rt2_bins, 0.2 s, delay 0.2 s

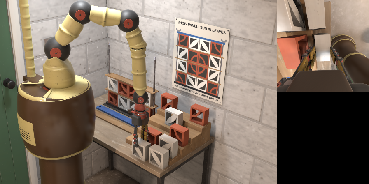R 357 -267 95, 0 0 -100, -100 -5 0, 49. Base. Camera -917 -1638 1255, 61 67 -41, 74 -67 1

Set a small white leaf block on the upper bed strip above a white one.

0 129 130 141 128 128 128 181 128 128 128
